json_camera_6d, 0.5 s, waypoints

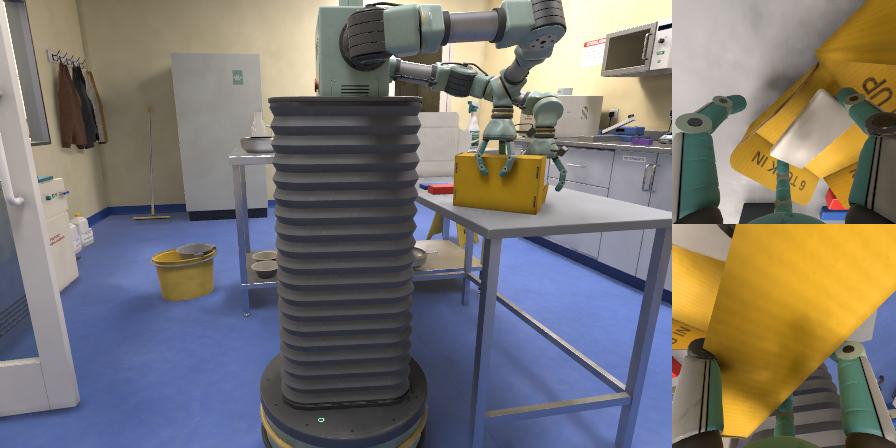R 473 -157 1202, -4 98 20, -57 14 -81, 46, tips 0 -36 147, 23 15 147, -23 16 147. L 640 -120 1284, 1 97 25, -76 17 -62, 114, tips 0 72 147, 48 -28 147, -58 -35 146. Base. Camera 1071, -1 -97 -25
{"right": {"position": [0.473, -0.157, 1.202], "rotation": [0.818, 0.148, -0.556, -0.574, 0.144, -0.806], "gripper": 0.046, "thumb": [0.000, -0.036, 0.147], "index": [0.023, 0.015, 0.147], "middle": [-0.023, 0.016, 0.147]}, "left": {"position": [0.640, -0.120, 1.284], "rotation": [0.646, 0.182, -0.741, -0.763, 0.169, -0.624], "gripper": 0.114, "thumb": [0.000, 0.072, 0.147], "index": [0.048, -0.028, 0.147], "middle": [-0.058, -0.035, 0.146]}, "base": [0.000, 0.000, 0.000]}

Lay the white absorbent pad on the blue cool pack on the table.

{"right": {"position": [0.473, -0.157, 1.203], "rotation": [0.818, 0.148, -0.556, -0.574, 0.144, -0.806], "gripper": 0.043, "thumb": [0.000, -0.035, 0.147], "index": [0.022, 0.013, 0.146], "middle": [-0.023, 0.013, 0.146]}, "left": {"position": [0.638, -0.183, 1.292], "rotation": [0.647, 0.183, -0.740, -0.763, 0.166, -0.625], "gripper": 0.100, "thumb": [0.001, 0.066, 0.148], "index": [0.051, -0.029, 0.147], "middle": [-0.053, -0.027, 0.147]}, "base": [0.000, 0.000, 0.000]}
